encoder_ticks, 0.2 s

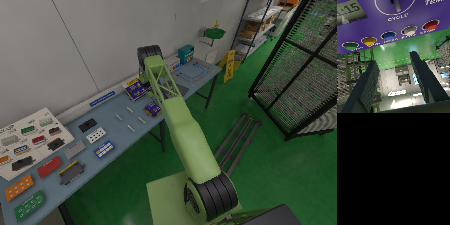R joints -5 70 75 -20 83 -15, 861 -13 82, -67 -40 -63, 51 -86 0, 53. Torso joints 816. Base. Camera 14 171 934, 63 -20 -75, -30 -95 0
1992,2848,2900,1822,2995,1880,53,816,0,0,2048

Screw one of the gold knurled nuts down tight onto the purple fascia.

1993,2850,2896,1822,2996,1879,53,816,3,-5,2048
